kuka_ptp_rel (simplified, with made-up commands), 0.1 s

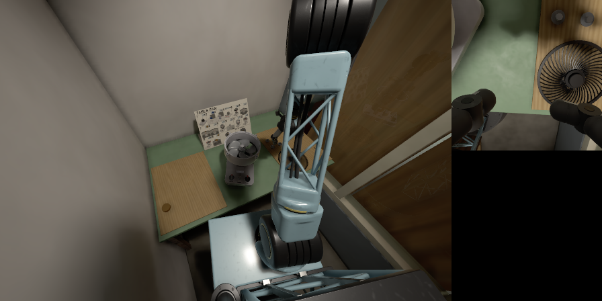R joints 2 26 -28 117 18 39 33, 574 -246 1024, 1 -2 -100, 28 -96 2, 57, tips 0 -47 173, 30 124 157, 0 34 161, -30 124 157. Torso joints 555. Base. Camera 15 191 1700, 61 -10 -78, -16 -99 0

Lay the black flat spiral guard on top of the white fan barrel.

PTP_REL {A1 1.19, A2 0.85, A3 -0.05, A4 -0.62, A5 0.26, A6 -0.38, A7 -0.84}
GRIP(46.0)
SET_thumb({thumb_x 0.0, thumb_y 3.6, thumb_z -5.4})
